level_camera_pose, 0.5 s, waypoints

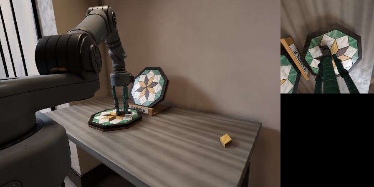R -108 255 805, 0 100 0, -24 0 -97, 41. Base. Camera 317, -1 21 98, 100 6 0
R473564451500600500476500403041 B500500500

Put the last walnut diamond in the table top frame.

R472565452500600500476500403039
